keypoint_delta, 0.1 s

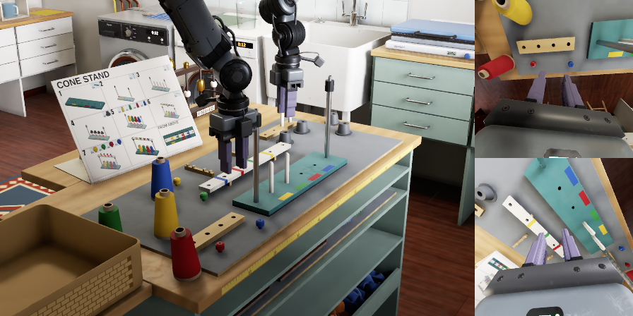R 127 555 1719, -2 100 -1, 41 0 -91, 32. L -13 556 1341, 0 100 0, 77 0 64, 33. Base. Camera 742, 0 37 93, 100 1 0

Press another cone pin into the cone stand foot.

R502506553 L500500500 B500500500
